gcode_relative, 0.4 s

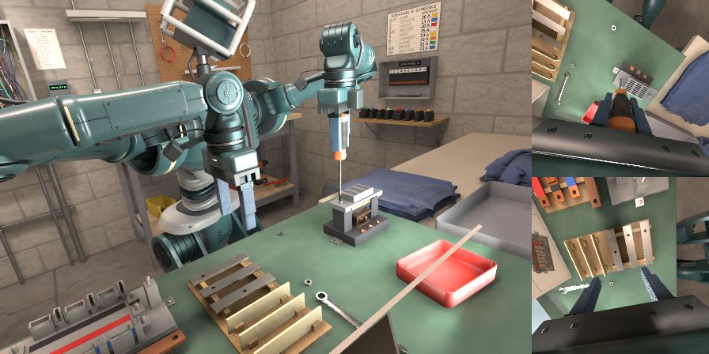R 307 -241 172, 0 0 -100, -95 32 0, 70. L 390 27 240, 0 -1 -100, 3 100 -1, 29. Base. Camera 643 -582 401, -58 75 -33, 81 58 -10

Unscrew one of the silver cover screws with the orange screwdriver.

T2 G91 G1 X-1.4 Y3.2 Z1.1 A-0.2 B0.0 C50.2 S0.0
